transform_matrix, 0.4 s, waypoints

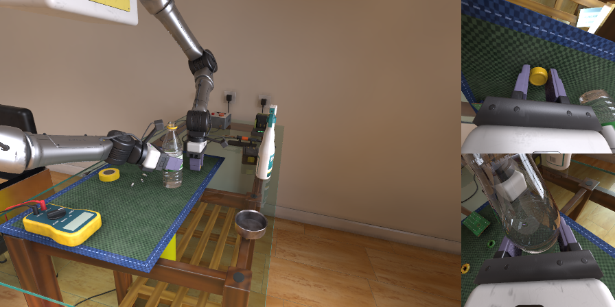R 237 53 92, 58 71 -41, 77 -63 0, 59. L 267 193 19, 0 0 -100, 10 -99 0, 30. Base. Camera 556 -590 421, -18 90 -38, 97 23 8
right matrix: 0.255 0.773 0.580 0.237 0.317 -0.634 0.705 0.053 0.914 0.004 -0.407 0.092; gripper: 0.059
left matrix: 0.995 0.103 -0.001 0.267 0.103 -0.995 0.000 0.193 -0.001 0.000 -1.000 0.019; gripper: 0.030
base: 0.000 0.000 0.000

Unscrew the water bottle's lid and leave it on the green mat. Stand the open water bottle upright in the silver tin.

right matrix: 0.256 0.772 0.582 0.237 0.317 -0.635 0.704 0.053 0.913 0.004 -0.407 0.092; gripper: 0.054
left matrix: 0.995 0.104 0.000 0.267 0.104 -0.995 0.000 0.193 0.000 0.000 -1.000 0.017; gripper: 0.000
